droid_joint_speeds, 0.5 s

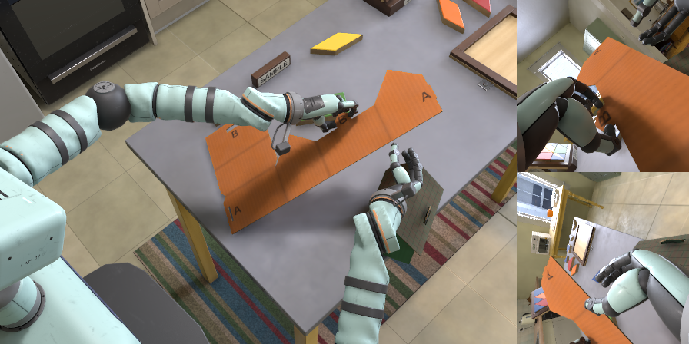R joints 34 27 -19 91 34 -48 159, 648 -157 232, 70 70 14, 58 -44 -68, 29, tips 12 18 105, 18 60 105, 3 60 105. L joints 68 29 -67 69 29 -27 63, 662 -7 186, 47 -30 -83, -70 44 -56, 19, tips 13 -17 91, 14 -60 92, 5 -38 53. Torso joints 408. Base. Camera 77 -411 1115, 34 41 -85, 69 -72 -7

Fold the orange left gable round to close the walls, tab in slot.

[0.09, -0.49, 0.46, -0.24, -0.03, -0.07, 0.01, 0.68, 0.000, 0.006, 0.000, 0.000, -0.005, 0.000, 0.000, -0.004, 0.000, 0.00, 0.00, 0.00, 0.00, 0.00, 0.00, 0.00, 0.95, 0.000, 0.000, 0.000, 0.000, 0.000, 0.000, 0.000, 0.000, 0.000, 0.000, 0.000, 0.000, 0.000]
